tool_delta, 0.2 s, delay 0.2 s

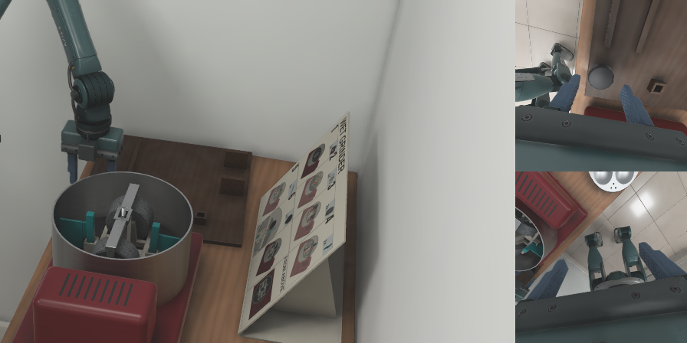R -320 738 904, -1 100 -1, -59 -1 -81, 110. L -205 1032 1356, -1 100 1, 99 1 -11, 63. Base. Camera 1907, 7 58 81, 99 -12 0

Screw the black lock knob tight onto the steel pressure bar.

R500500500 L503499528500500499500 B500500500
